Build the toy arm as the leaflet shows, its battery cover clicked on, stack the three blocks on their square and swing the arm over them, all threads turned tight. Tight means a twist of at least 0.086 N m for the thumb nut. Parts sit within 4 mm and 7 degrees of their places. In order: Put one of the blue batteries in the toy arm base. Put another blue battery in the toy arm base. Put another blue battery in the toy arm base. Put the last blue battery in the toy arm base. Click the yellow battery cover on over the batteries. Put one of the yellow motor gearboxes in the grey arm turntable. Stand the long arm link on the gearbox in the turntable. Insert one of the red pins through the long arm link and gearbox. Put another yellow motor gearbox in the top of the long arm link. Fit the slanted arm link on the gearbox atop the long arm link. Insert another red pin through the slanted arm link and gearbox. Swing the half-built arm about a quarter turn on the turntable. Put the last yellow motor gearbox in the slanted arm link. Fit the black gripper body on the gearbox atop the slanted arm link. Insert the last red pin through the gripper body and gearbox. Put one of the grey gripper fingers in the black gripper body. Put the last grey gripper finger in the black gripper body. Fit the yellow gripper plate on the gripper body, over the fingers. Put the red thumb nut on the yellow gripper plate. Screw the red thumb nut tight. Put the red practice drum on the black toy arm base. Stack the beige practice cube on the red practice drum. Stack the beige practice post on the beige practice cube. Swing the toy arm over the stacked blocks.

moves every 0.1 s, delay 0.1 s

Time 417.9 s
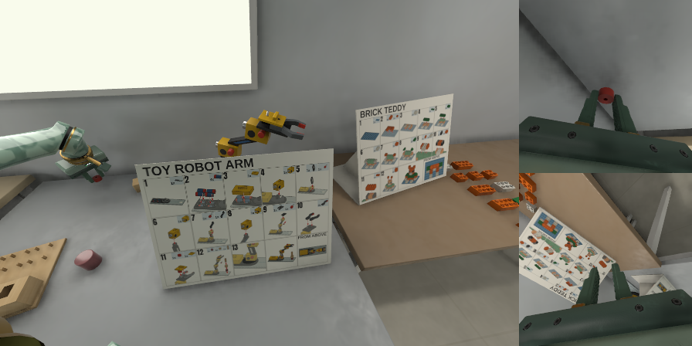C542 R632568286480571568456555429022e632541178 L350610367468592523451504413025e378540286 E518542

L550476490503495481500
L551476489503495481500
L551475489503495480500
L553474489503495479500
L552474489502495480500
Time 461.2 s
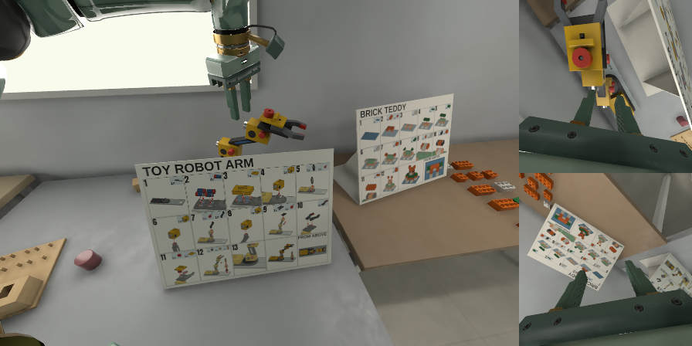C542 R632541285481571568448551432064e634536185 L489544354506599513445514417032e425498307 E518542

L458518497503491485500
L459517497503491485500
L458517497503490485500
L458517498503490485500
L458517498503491485500
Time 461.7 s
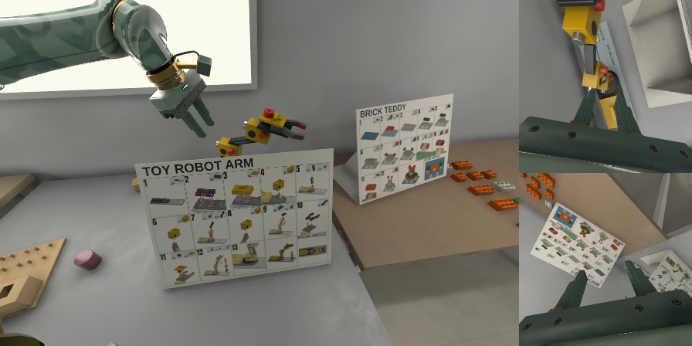C542 R632538285480571568447550432064e634536186 L466554352531592523468533411032e392516297 E518542

L458517498503491485500
L458516498503490485500
L459516498503491486500
L462514498503492487500
L469512499503493489500
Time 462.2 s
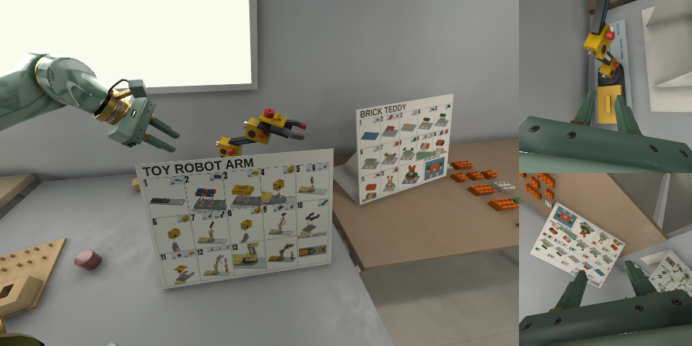C542 R632538285480571568447550432064e634536186 L443564351551578536495544410032e372537275 E518542

L479508499502495493500
L489504499501497497500
L497501500500499499500
L500500500
hold
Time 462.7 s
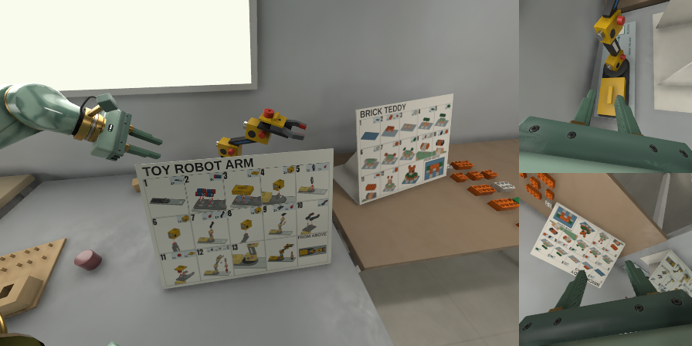C542 R632538285480571568447550432064e634536186 L432568351557570543508547412032e369544264 E518542

hold
hold
hold
R501500499
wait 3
B500500502
B498500509
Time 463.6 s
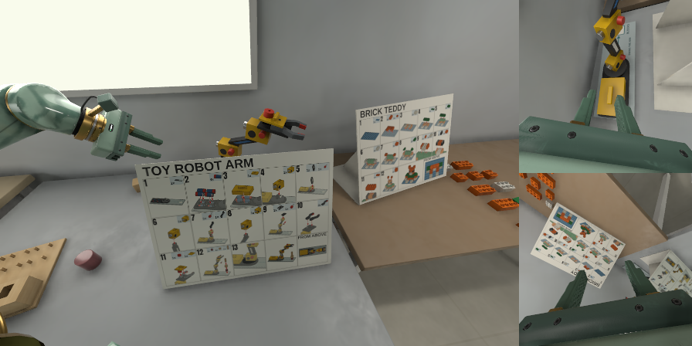C542 R633538285480571568447550432064e634536186 L433568351557570543508547412032e369544265 E518542

B494501520
B491502530
B489503539
B487503549
B485503556
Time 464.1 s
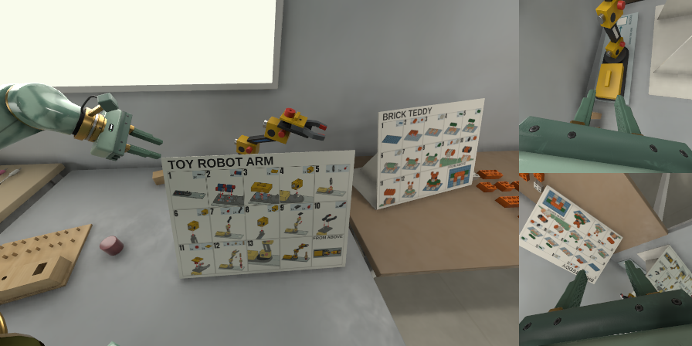C542 R633538285480571568447550432064e634536186 L433568351557570543508547412032e368544265 E518542

B483503563
B481503569
B480504574
B479504577
B479504578
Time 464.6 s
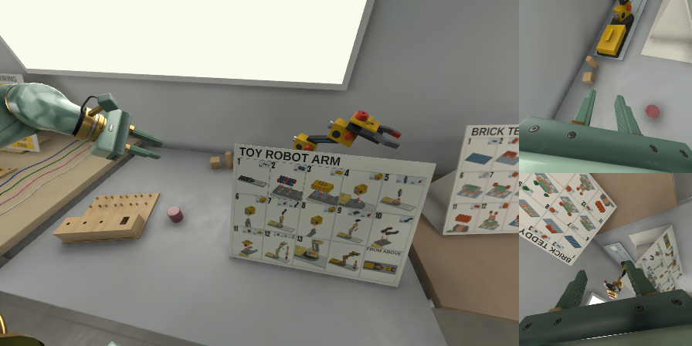C542 R633538285480571568447550432064e634536189 L433568351557570543508547412032e366544260 E518542

R500499499 B479504578
B479504576
B479503574
B480503571
B483504564
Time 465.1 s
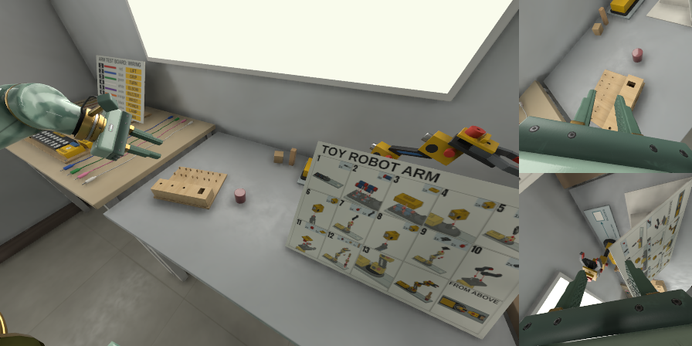C542 R633538285480571568447550432064e634536186 L433568351557570543508547412032e369544264 E518542

B485503557
B486503549
B489503541
B491502532
B494501521
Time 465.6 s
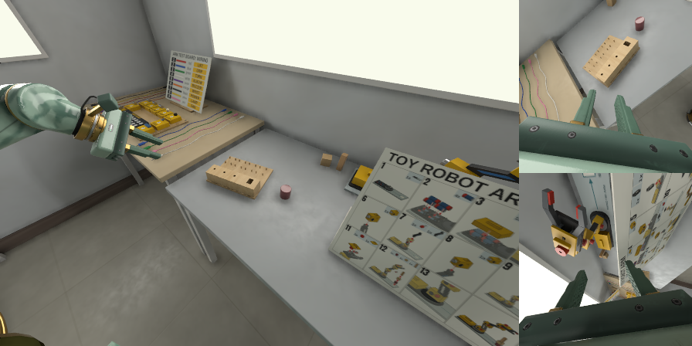C542 R633538285481571568447551432064e634536186 L433568351557570543508547412032e369544265 E518542

B497500511
hold
hold
hold
hold
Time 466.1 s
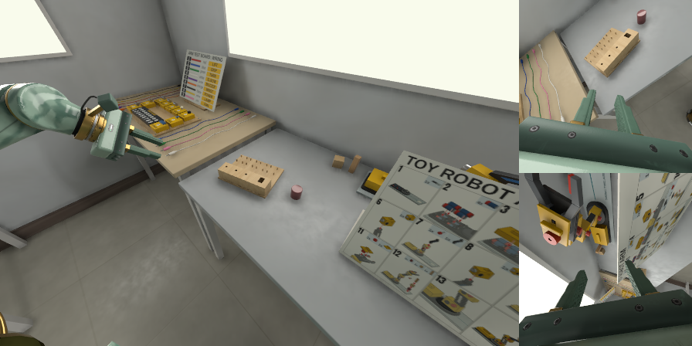C542 R633538285480571568447550432064e634536186 L433568351557570543508547412032e369544265 E518542

E497500
E480500
E450500
E417500
E390499
E376499
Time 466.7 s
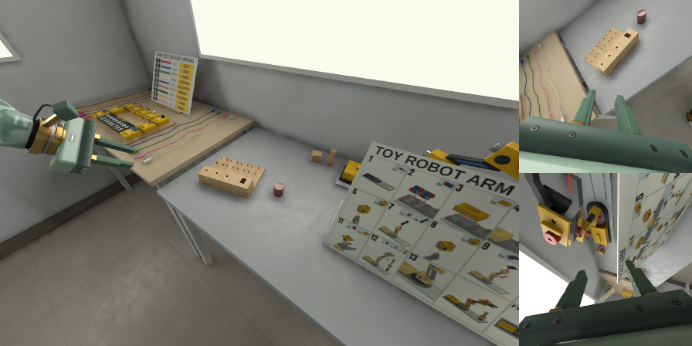C542 R621538307469571563460550424064e640536209 L412568337549570552523547415032e364544241 E508542

E377499
E395499
E428499
hold
hold
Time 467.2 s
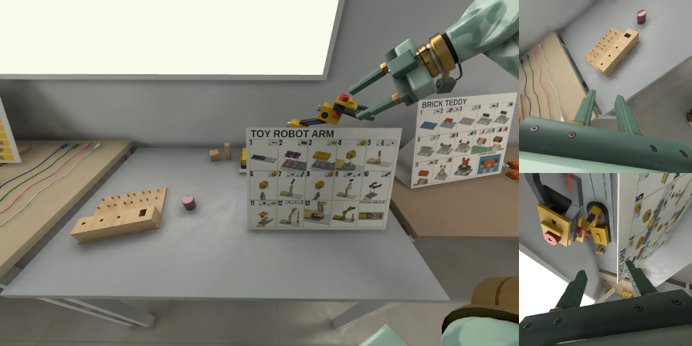C542 R556538360438571535510550414064e627536291 L367568267511570570568547443032e382544160 E474542

hold
hold
hold
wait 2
R488491497499500499500
R475482494498500499500
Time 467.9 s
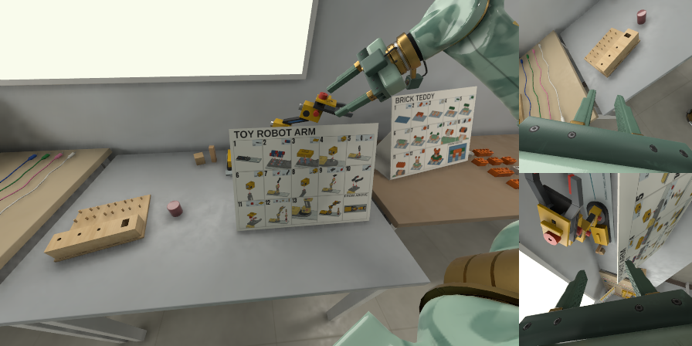C542 R549538363437571531515550415064e624536297 L366568259507570571571547447032e386544154 E471542

R463478492497500498500
R456477490496500498500
R451482489495500497500
R448489488495501497500
R448495488496501497500e466484525
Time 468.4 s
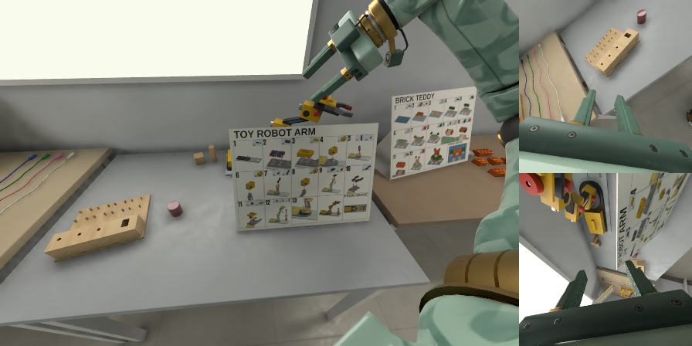C542 R528528358440576526517544412064e610529312 L366568259507570571571547447032e386544154 E471542

R448498488496500498500e464484522
R448499488496500498500e461485521
R447500488496500498500e458486518
R446500488496500498500
R447500487496500498500
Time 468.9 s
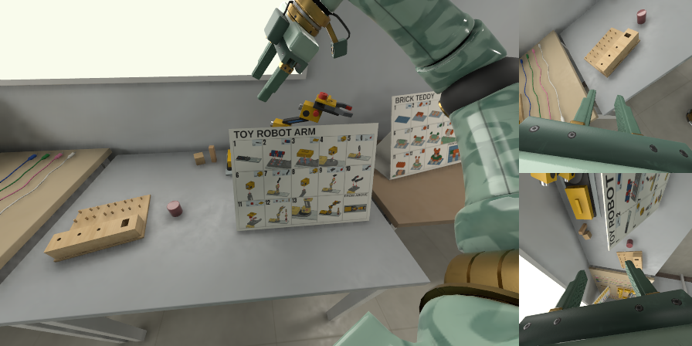C542 R502526352445581521518536408064e588520324 L366568259507570571571547447032e386544154 E471542

R448501488496500498500
R448501488496500497500
R447503488496500497500
R447506487496500498500
R452516489495500498500
